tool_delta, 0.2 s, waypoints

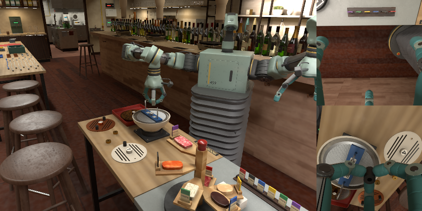R -19 417 1055, 0 100 -1, -89 0 -46, 13, tips 0 -14 132, 13 7 131, -12 7 131. L 483 270 705, 0 100 0, -89 0 46, 142, tips 0 82 147, 71 -41 147, -71 -41 147. Base. Camera 1411, 0 37 93, 100 0 0

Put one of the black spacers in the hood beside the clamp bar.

R476469519501499489487t500504497i494497496m506497497 L500501500 B500500500
